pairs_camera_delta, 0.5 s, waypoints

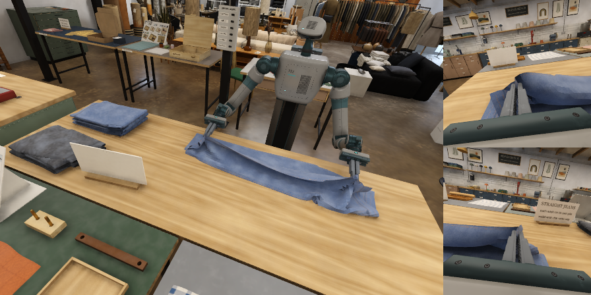R -88 -64 1218, -36 69 -63, -93 -27 23, 6. L 635 149 1022, -36 70 -62, -93 -27 23, 5. Base. Camera 1617, 8 -79 -61

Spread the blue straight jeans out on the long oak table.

R: position x=+6 y=+2 z=+28 rotation rx=+2.5 ry=+0.6 rz=-0.6 | L: position x=+4 y=+13 z=+26 rotation rx=+1.6 ry=+0.6 rz=-0.4 grip=-5 | base forward=+0 left=+0 turn_left=+0.0
